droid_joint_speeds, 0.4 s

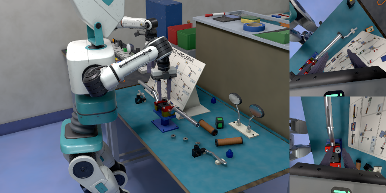R joints 111 -8 -114 81 -63 69 165, 407 94 144, 0 0 -100, 100 7 0, 38. L joints 124 63 -110 116 -72 97 30, 376 302 248, -4 5 -100, 35 93 3, 81. Torso joints 337. Base. Camera 40 -1574 930, 14 90 -41, 98 -17 -5

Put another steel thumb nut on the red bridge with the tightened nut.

[0.12, 0.10, 0.13, 0.01, 0.04, 0.16, -0.29, 0.66, 0.00, 0.00, 0.00, 0.00, 0.00, 0.00, 0.00, 0.37, 0.000, 0.000, 0.000, 0.000]
